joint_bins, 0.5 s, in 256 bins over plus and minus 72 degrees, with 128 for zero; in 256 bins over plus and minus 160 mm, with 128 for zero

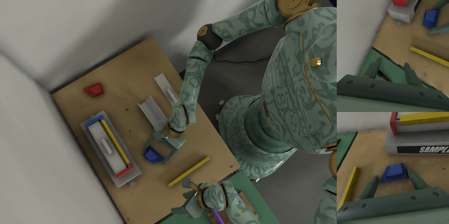R joints 54 11 -72 82 40 -60 51, 565 63 878, 57 43 -70, 60 -80 0, 79. L joints 66 57 -74 119 66 -87 33, 517 253 967, 57 0 -82, -69 -55 -48, 61. Torso joints 356. Base. Camera 543 221 2206, -4 -22 -97, -98 21 -1

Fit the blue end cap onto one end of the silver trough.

131 129 130 133 133 120 129 151 128 128 128 128 128 128 128 141 128 128 128 128
